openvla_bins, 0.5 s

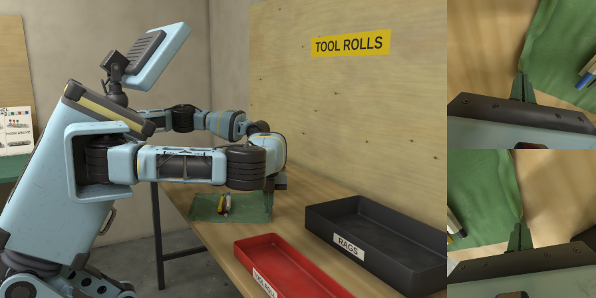R 147 196 1166, 3 97 24, 100 -1 -7, 2. L 144 136 1344, 9 97 24, -99 12 -10, 2. Base. Camera 501, -2 -97 -24

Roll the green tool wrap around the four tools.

118 103 122 128 128 128 2 125 108 127 130 153 128 0 128 128 128
